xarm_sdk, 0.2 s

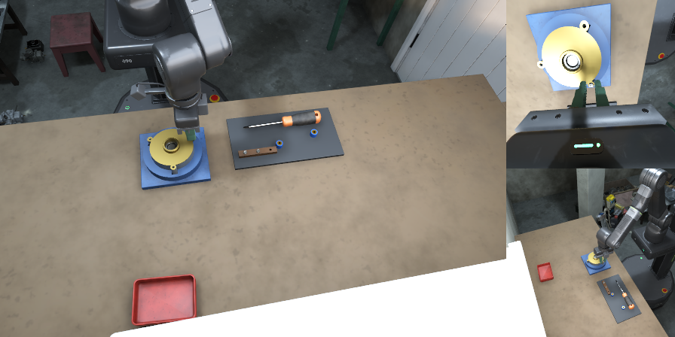R 514 94 69, 0 0 -100, -100 2 0, 15. Base. Camera 986 120 750, -46 13 -88, 18 98 6
arm.set_servo_cartesian([514.5, 94.4, 68.8, 179.9, 0.1, -90.9])
arm.set_gripper_position(119)
base.move(0.0, 0.0, 0.0)

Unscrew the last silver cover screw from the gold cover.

arm.set_servo_cartesian([514.1, 94.3, 69.1, 179.8, 0.0, -120.9])
base.move(-0.1, -0.1, 0.0)
